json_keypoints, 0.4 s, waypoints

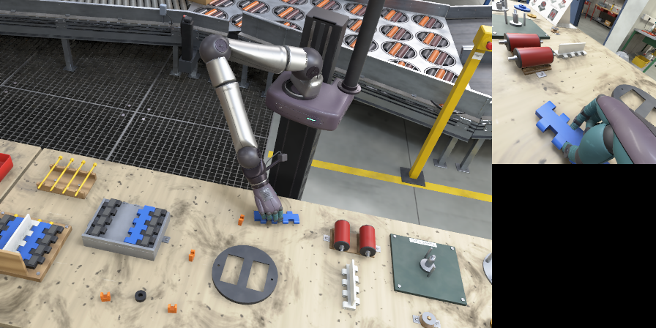R 461 117 21, -23 20 -95, 66 75 0, 10, tips 15 28 124, 15 63 126, 6 44 67, -10 40 59, -21 40 54. Base. Camera 1429 336 1163, -68 -25 -68, -44 89 11
{"arm": {"points": [487.7, 92.7, 135.8, 450.7, 105.4, 21.4, 470.6, 128.1, 21.4], "thumb": [15.1, 28.5, 124.2], "index": [15.3, 63.3, 125.5], "middle": [6.4, 44.1, 66.7], "ring": [-9.9, 40.0, 59.0], "little": [-21.3, 39.6, 53.7]}, "base": [0.0, 0.0, 0.000]}

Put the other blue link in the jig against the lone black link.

{"arm": {"points": [512.5, 48.6, 222.5, 482.2, 70.8, 108.0, 497.9, 83.2, 108.1], "thumb": [16.7, 42.9, 120.3], "index": [17.2, 50.3, 121.6], "middle": [6.5, 45.2, 62.5], "ring": [-9.9, 41.4, 56.7], "little": [-21.4, 40.8, 51.3]}, "base": [-0.1, -0.2, 0.000]}
